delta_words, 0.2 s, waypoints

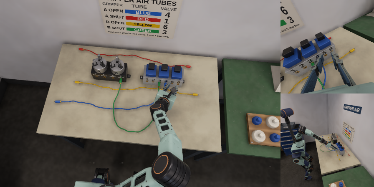R 190 1074 483, 36 59 72, 90 -1 -44, 33. Base. Camera 1186, 1 92 38, 100 -1 0

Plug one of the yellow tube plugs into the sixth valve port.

R right 13 up 4 near 2 tipaway 3 cw 8 tipright 1 open 5
